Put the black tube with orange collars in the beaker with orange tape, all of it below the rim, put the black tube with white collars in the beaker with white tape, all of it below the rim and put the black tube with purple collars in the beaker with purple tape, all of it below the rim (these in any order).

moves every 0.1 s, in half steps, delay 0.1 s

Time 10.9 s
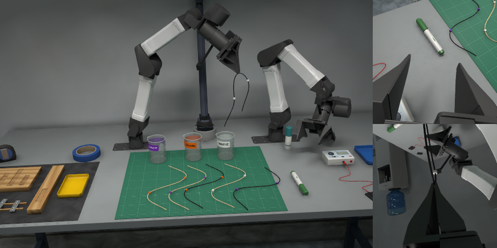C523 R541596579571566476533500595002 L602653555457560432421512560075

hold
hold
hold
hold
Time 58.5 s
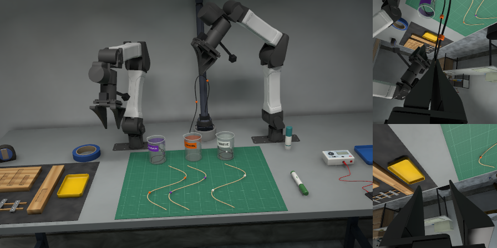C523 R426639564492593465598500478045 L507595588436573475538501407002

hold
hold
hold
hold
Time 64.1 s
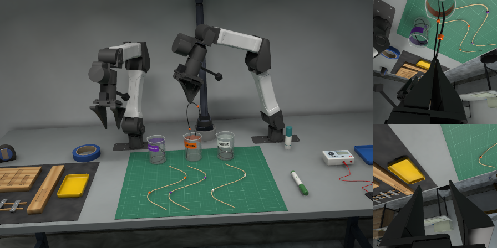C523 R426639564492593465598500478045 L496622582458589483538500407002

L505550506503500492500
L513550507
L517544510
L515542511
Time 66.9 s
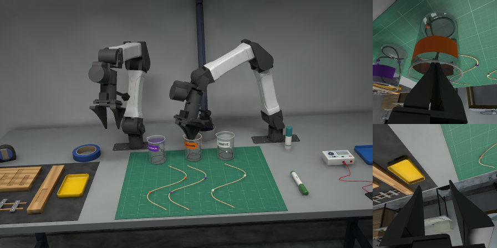C523 R426639564492593465598500478045 L495664581470590469573501431002

hold
hold
L504508498
hold
L502508498500498498507
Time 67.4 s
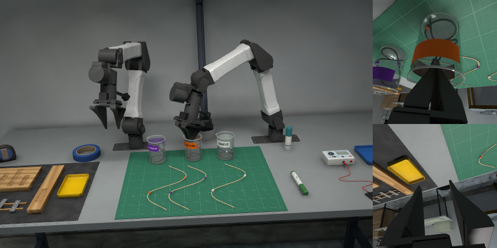C523 R426639564492593465598500478045 L495665581470590469573501431002

hold
L502502498500498498508
L506488501500500500500
L511468505500498500506
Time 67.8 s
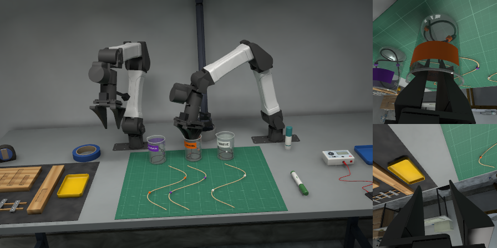C523 R426639564492593465598500478045 L495665582471591469573500431017

L511442509
L511420511498500502505
L515406513
L525408514
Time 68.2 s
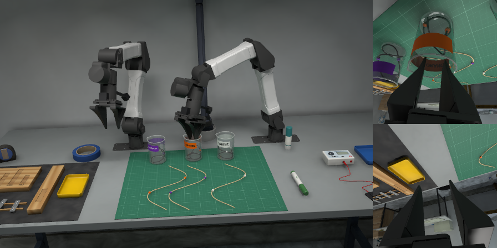C523 R426639564492593465598500478045 L498655583471591469573500432028

L551426507500502500500
L576446501502504498504
L592464497502506498500
L604480492502506498500
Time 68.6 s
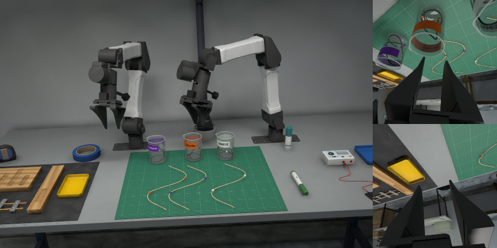C523 R426639564492593465598500478045 L508642584471591470571500430032

L606488490504506498500
L607490490504508496504
L604490492504508496500
L602492496504508496500
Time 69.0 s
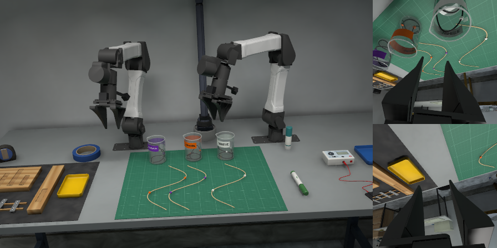C523 R426639564492593465598500478045 L527640582471592472569500427036

L604490498504506498500
L599490501504506498500
L566492502
L530498503
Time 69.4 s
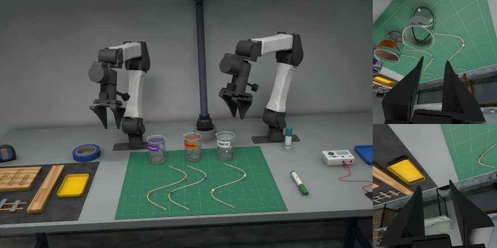C523 R426639564492593465598500478045 L545637581472593475566500425036

hold
hold
hold
hold
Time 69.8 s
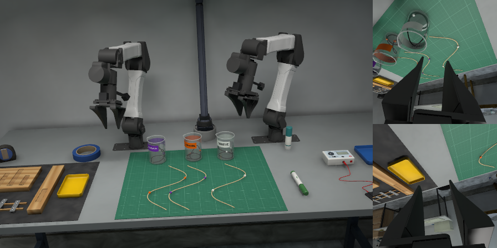C523 R426639564492593465598500478045 L547637581472593475565500424036

hold
hold
hold
hold
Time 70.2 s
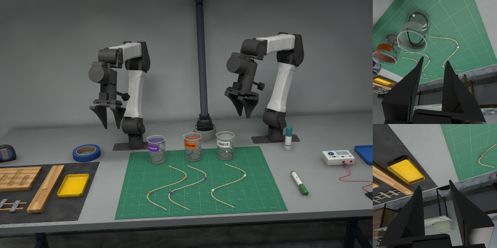C523 R426639564492593465598500478045 L547637581472593475565500424036

hold
hold
hold
hold
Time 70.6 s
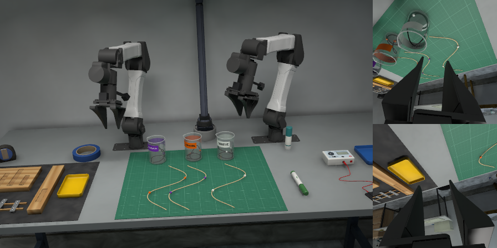C523 R426639564492593465598500478045 L547637581472593475565500424036

done
